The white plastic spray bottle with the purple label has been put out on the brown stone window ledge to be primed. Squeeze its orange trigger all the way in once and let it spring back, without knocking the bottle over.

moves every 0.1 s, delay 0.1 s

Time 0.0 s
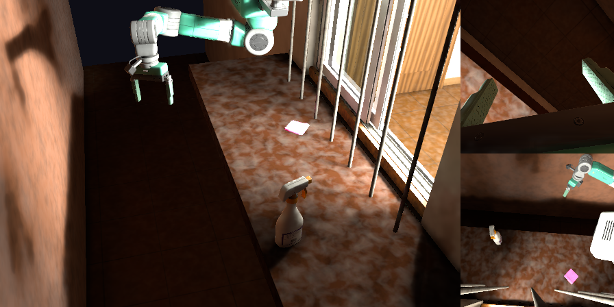C537 R433710597506599488406509533110e436677687

hold
R506500495498499500500
R515499488496497500500
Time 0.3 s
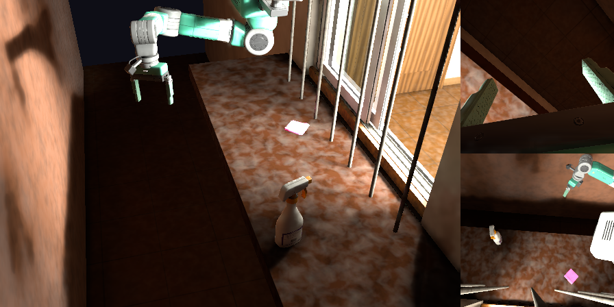C537 R433710597506599488406509533110e436677687

R526498479492494500500
R534497472490492500500
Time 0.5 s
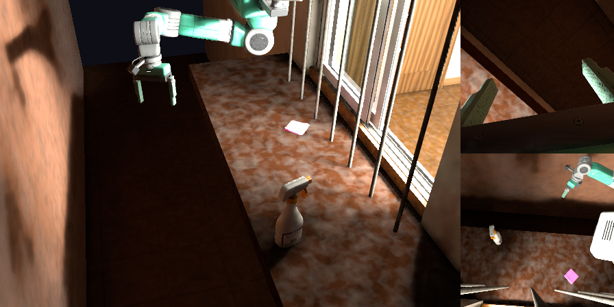C537 R437710594506599485405510530110e436677687

R541497467488491499500
R545495464486490499500
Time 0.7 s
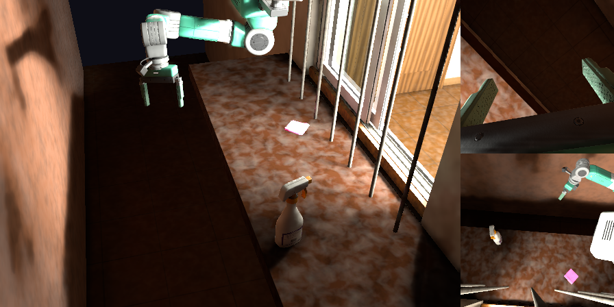C537 R444710589507597478404512524110e436678685

R547495462486489499500
R548494462486489500500
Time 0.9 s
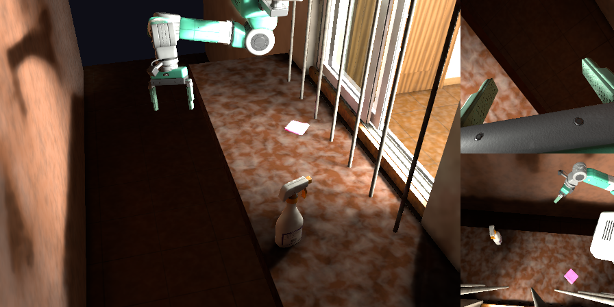C537 R453709582509595470402515516110e437680682

R549494461486489500500
R549494462486489499500
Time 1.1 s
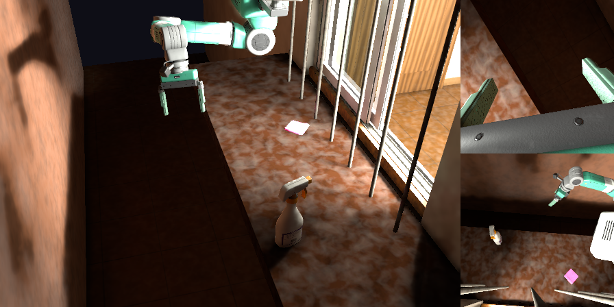C537 R462708574512592462401515507110e437681677

R549494462487489499500
R550494462488489500500
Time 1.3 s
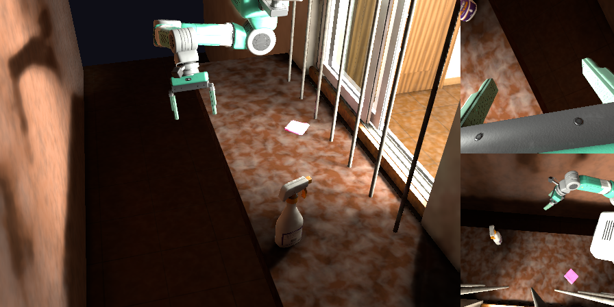C537 R472706567515588455401516498110e438683673

R550494463489490501500
R549495462490490501500
